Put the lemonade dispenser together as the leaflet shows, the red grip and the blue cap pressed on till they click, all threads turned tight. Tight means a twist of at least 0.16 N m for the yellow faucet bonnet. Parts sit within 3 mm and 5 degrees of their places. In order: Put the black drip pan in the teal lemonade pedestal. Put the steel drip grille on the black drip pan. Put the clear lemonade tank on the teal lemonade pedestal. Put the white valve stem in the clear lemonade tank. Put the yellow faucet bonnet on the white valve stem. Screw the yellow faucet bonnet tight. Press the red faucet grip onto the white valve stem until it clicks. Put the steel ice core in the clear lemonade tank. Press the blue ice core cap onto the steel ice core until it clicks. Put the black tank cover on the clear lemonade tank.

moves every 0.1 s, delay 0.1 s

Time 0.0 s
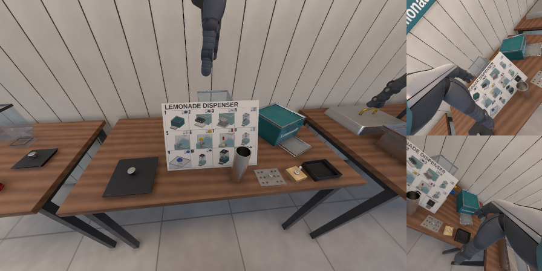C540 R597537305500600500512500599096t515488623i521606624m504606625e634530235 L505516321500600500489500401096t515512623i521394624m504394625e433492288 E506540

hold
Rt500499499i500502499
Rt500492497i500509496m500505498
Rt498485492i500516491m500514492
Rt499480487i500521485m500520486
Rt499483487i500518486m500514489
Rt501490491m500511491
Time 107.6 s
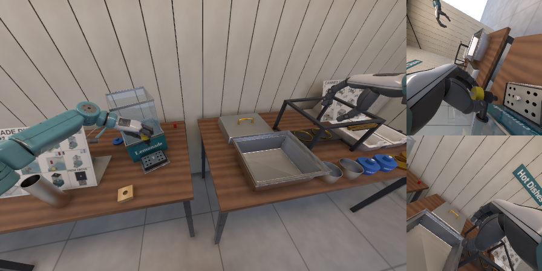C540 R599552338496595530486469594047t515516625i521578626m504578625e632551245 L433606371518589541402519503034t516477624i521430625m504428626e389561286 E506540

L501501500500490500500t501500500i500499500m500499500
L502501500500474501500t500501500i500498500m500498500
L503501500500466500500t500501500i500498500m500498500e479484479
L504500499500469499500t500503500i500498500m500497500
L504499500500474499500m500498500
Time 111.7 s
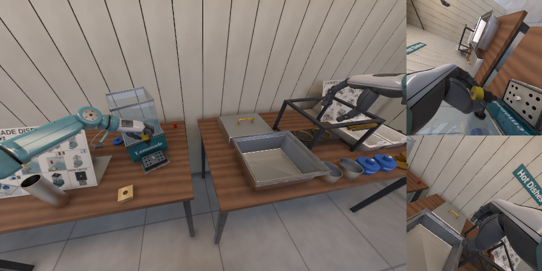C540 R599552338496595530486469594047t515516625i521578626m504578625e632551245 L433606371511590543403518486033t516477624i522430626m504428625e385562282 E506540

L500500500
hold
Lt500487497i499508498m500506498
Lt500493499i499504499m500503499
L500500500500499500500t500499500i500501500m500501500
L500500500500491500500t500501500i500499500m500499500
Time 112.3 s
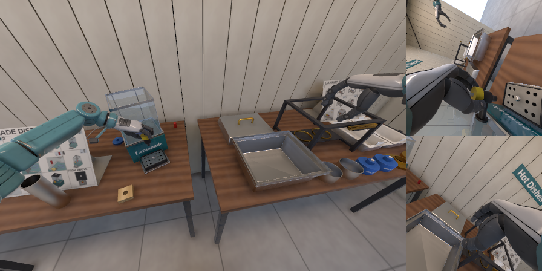C540 R599552338496595530486469594047t515516625i521578626m504578625e632551245 L433606371518589541402519503034t516478624i521430625m504428625e389563286 E506540

L502501500500476501500t500501500i500498500m500498500
L503501500500467501500t500501500i500498500m500497500
L503500499501468500500t500502500i500498500m500497500
L503499499501472499500t500503500i500497500
L504499500500474499500t500502500
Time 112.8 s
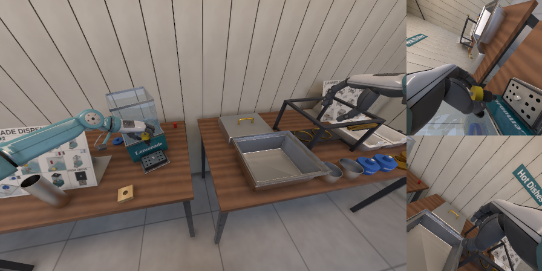C540 R599552338496595530486469594047t515516625i521578626m504578625e632551245 L433607371499590544408517464040t515480625i522427626m504424626e382560279 E506540

L504500500500474499500i500498500m500501500e501507499
L504500501500470499500e507519502
L503500503500465500500i499500500e515528507
L502499505501461500500i500501500
L502500505501454500500i500501500
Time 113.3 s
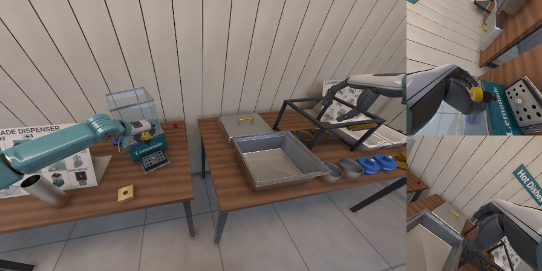C540 R599552338496595530486469594047t515516625i521578626m504578625e632551245 L435607371478590538439518423043t515482625i521424626m504424626e384565279 E506540

L502500505501448500500
L502499505501448501500
L502499505500455501500
L501499502500471501500
L500500500500487501500
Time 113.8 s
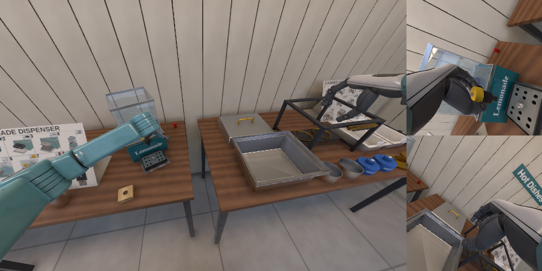C540 R599552338496595530486470594047t515516625i521578626m504578625e632551245 L435607372457590510517519403042t515482625i521425626m504424626e407576293 E506540

hold
hold
Lt500498500i500502500m500502500
L500500501500499500500t500495500i500506500m500506500
Lt500495500
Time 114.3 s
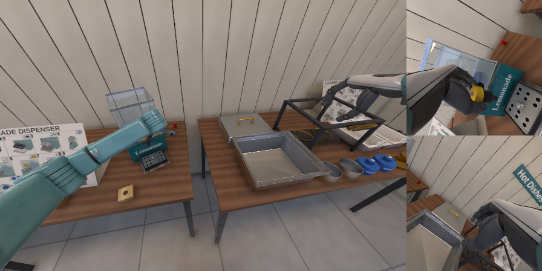C540 R599552338496595530486469594047t515516625i521578626m504578625e632551245 L435607372455589505528519406042t515482625i521425626m504425626e411576295 E506540

L500500500500498500500t500495500i500506500m500500499
Lt500496499i500503499m500502499
L500500499499502500500t500490498i499507498m500505498
L499500498499517500500t501484496i499511497m500508498
L499500496500535500500t501488497i499509498m500507498
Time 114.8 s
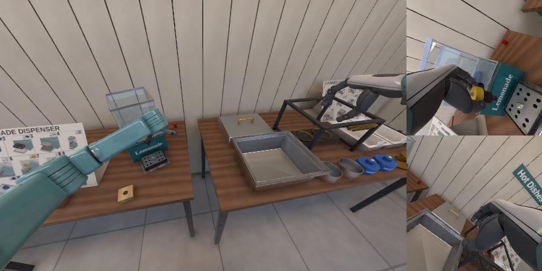C540 R599552338496595530486469594047t515516625i521578626m504578625e632551245 L435606372455589504529519406035t515478624i521429626m504427626e411576296 E506540

L498500495500549500500t501487497e443487466
L497501494500554500500t501486497i500510498m500507498e443478463
L497500495500550500500t500483496i500511497
L497500496500543499500t500482496i500512497m501508498
L497501497499539499500m501508498
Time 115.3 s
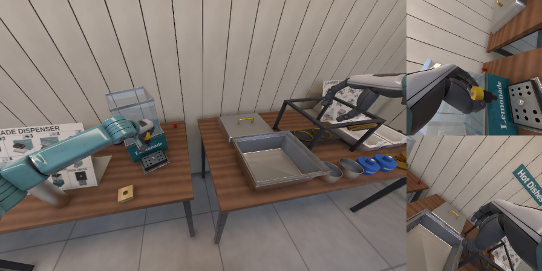C540 R599552338495595530486469594047t515516625i521578626m504578625e632551245 L435607371471589535453518414033t516477624i521430625m504428625e387569281 E506540

L496500498500535499500
L496500499500530499500
L496500499500528500500
L496500500500529500500
L496500501500534500500e517514515
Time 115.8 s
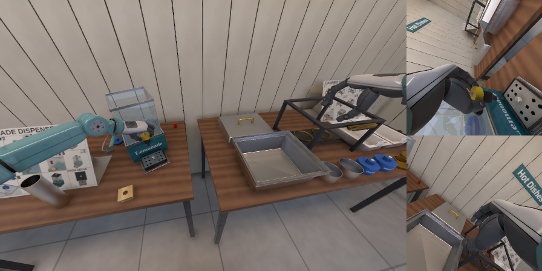C540 R599552338496595530486469594047t515516625i521578626m504578625e632551245 L434607371496590544412518456033t515477624i522430625m504427626e382562277 E506540

L495500501500538500500
L497500500500529499500
hold
hold
Lt501487497i499509498m500507498
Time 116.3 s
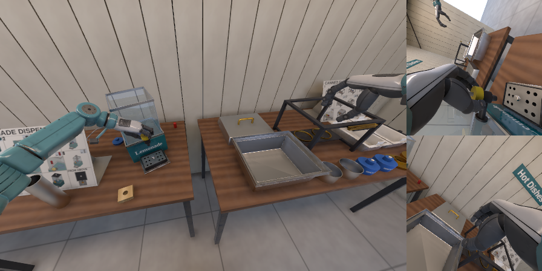C540 R599552338496595530486469594047t515516625i521578626m504578625e632551245 L433607371519589541402519503033t516477624i522430625m504428626e391566285 E506540

Lt501490498i499507499m500505499
Lt500496499i500503499m500502499
L500500500500498500500t500499500i501500500m500499500
L501500500500485500500t500501500i500499500m500499500
L503501500500469501500t500501500i500498500m500498500
L504500499500464500500t500502500i500498500m500498500
